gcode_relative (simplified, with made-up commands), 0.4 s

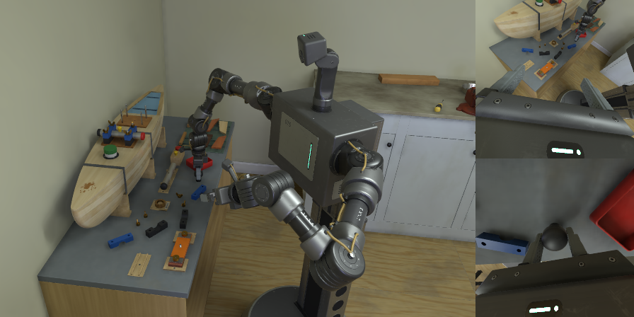R 217 -665 37, 0 0 -100, -43 -90 0, 44. L 457 85 488, 0 -82 -57, -100 1 -3, 110. Base. Camera 938 1053 1273, -41 -75 -52, -89 46 4

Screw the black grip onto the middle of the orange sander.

T1 G91 G1 X0.1 Y-0.2 Z13.9 A0.0 B0.0 C0.0 S34.1
